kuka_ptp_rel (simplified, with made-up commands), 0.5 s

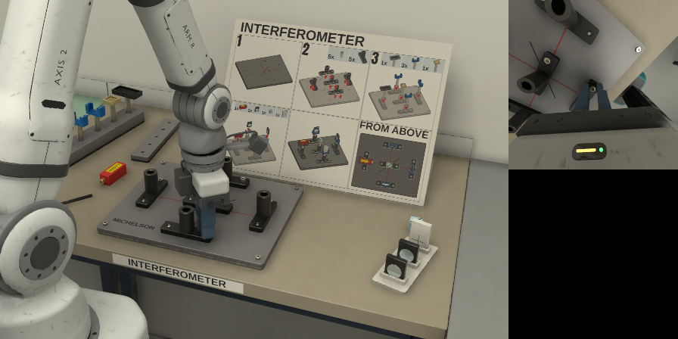R joints 23 17 139 0 24 -148, 371 -130 36, 0 0 -100, -81 -58 0, 13. Torso joints 491. Base. Camera -489 -426 670, 84 21 -50, 25 -97 1

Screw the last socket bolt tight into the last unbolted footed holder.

PTP_REL {A1 0.04, A2 -0.09, A3 0.22, A4 0.30, A5 -0.22, A6 2.32}
GRIP(0.5)
